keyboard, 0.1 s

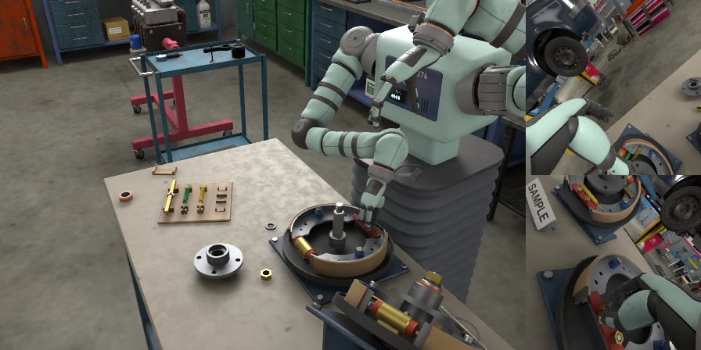R 247 731 970, 0 100 0, -66 0 -75, 0, tips 16 31 105, 18 51 104, 5 36 62. L 215 335 756, 0 100 -1, 84 0 54, 81, tips 13 10 103, 18 -89 104, 3 -90 105. Base. Camera 814, -2 51 86, 100 3 0

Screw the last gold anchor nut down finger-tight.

R> x1 thumb 1 -9 5 index 0 7 4
